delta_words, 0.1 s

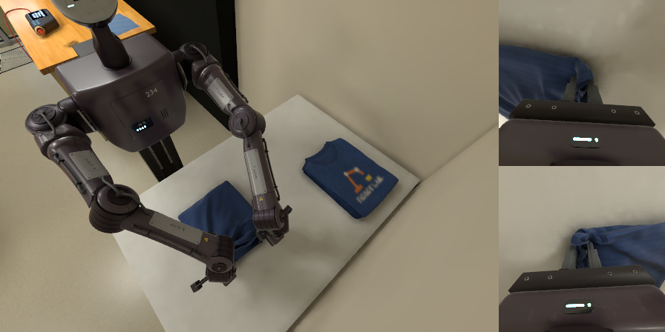R -102 923 154, -9 97 21, -65 -22 72, 19. L 50 922 272, -20 97 12, 63 22 -74, 19. Base. Camera 942, 0 84 54, 100 0 0

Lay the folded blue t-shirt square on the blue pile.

R left 3 down 1 away 3 tipaway 0 close 9 L left 3 down 2 away 4 tipaway 0 close 10 B500500500
